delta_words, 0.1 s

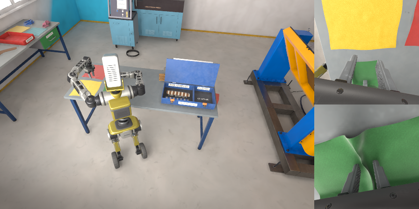R -464 1372 1488, 0 100 0, 99 0 -14, 27. L -689 1204 1533, 0 100 0, 39 0 92, 40. Base. Camera 1386, 2 73 68, 100 -2 0

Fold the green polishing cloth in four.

R right 1 down 3 near 1 close 3 L down 1
